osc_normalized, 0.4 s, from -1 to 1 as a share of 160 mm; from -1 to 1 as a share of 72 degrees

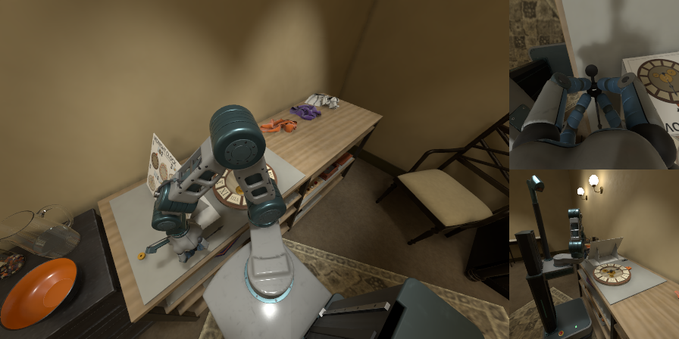R 312 148 894, 0 0 -100, 62 -78 0, 22, tips 0 -20 157, 21 0 157, 0 21 157, -21 0 157. Base. Head -41 48. Camera 1 113 1566, 51 -44 -74, -65 -76 0

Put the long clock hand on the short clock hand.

[-0.033, -0.174, 0.614, 0.000, -0.001, 0.054, 0.90, 0.000, 0.000, 0.000, 0.007, 0.000, 0.004, -0.006, -0.003, -0.002, 0.000, 0.000, 0.000, 0.000, 0.000, 0.000, 0.000, 0.000]
